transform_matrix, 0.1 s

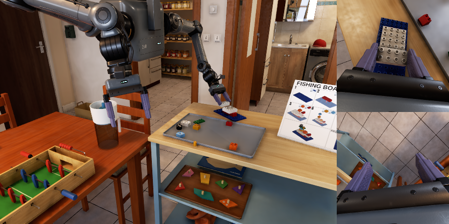R 343 -529 309, 28 -13 -95, -62 -78 -8, 94. L 368 372 71, 66 -42 -62, -53 -85 0, 62. Base. Camera 757 -1036 591, -45 81 -38, 87 48 -2
right matrix: 0.731 -0.623 0.277 0.343 -0.615 -0.778 -0.129 -0.529 0.295 -0.076 -0.952 0.309; gripper: 0.094
left matrix: 0.529 -0.533 0.661 0.368 -0.333 -0.846 -0.416 0.372 0.781 0.000 -0.625 0.071; gripper: 0.062
base: 0.000 0.000 0.000

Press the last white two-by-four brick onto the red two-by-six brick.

right matrix: 0.732 -0.623 0.276 0.343 -0.615 -0.778 -0.128 -0.529 0.295 -0.076 -0.952 0.309
left matrix: 0.529 -0.533 0.661 0.373 -0.333 -0.846 -0.416 0.368 0.781 0.000 -0.625 0.060; gripper: 0.052
